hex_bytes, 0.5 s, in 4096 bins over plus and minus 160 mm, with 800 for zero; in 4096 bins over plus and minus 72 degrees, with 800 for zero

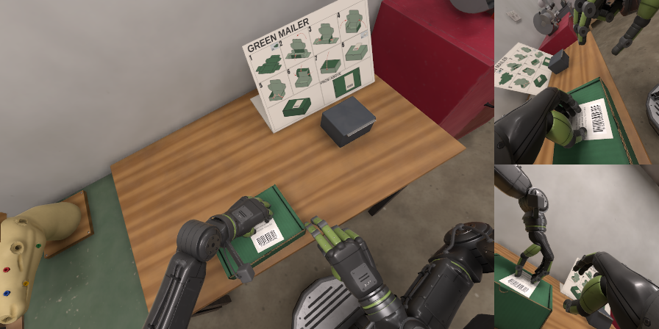R 60 571 104, -41 58 70, -28 -81 51, 59, tips 14 10 124, 24 84 125, 6 84 125, -10 41 66, -21 39 59. L -77 642 152, 3 100 3, -71 5 -70, 30, tips 15 -24 124, 21 -69 125, 4 -69 125, -13 -70 122, -27 -72 109. Base. Camera 729, -15 88 46, 99 17 0

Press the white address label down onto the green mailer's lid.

7FF7FF7FC80080080061E8008008008008008008008008008008008008008008008257F37CE8007FD800B4D80280080C800800800800800800800800800800800800800800800
